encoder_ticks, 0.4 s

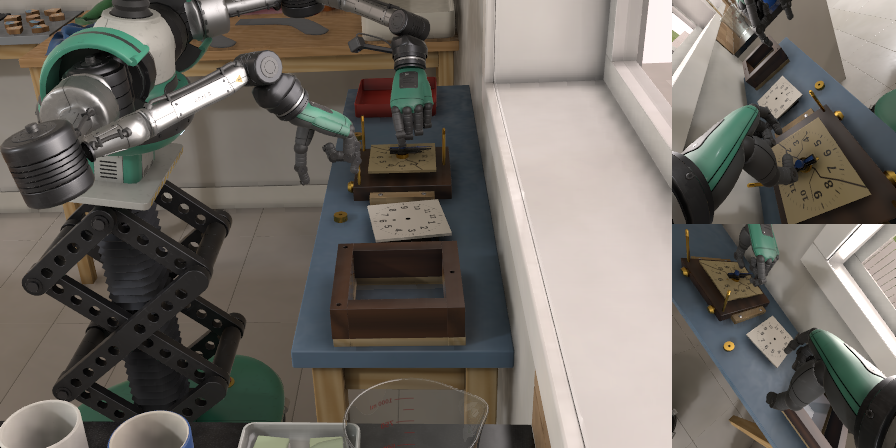R joints 102 90 -81 136 83 -63 25, 421 -240 994, 1 0 -100, 91 41 0, 47, tips 15 4 123, 15 89 124, 7 44 74, -10 40 66, -21 39 59. L joints 106 28 -100 80 124 -58 -50, 538 -2 940, 0 0 -100, 2 100 0, 21, tips 17 -22 107, 17 -72 108, 6 -43 74, -10 -40 66, -22 -39 59. Torso joints 217. Base. Camera 553 -1471 1552, -9 88 -47, 100 7 -7
3204,3071,1122,3591,2993,1326,2329,47,15,4,123,15,89,124,7,44,74,-10,40,66,-21,39,59,3254,2369,914,2955,3464,1383,1481,21,17,-22,107,17,-72,108,6,-43,74,-10,-40,66,-22,-39,59,217,0,0,2048

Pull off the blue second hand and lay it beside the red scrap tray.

3203,3079,1121,3589,2998,1332,2318,47,15,4,123,15,89,124,7,44,73,-10,41,65,-21,39,59,3255,2361,913,2951,3463,1383,1486,21,16,-22,106,17,-72,108,6,-43,73,-10,-40,66,-21,-40,59,217,0,39,2047
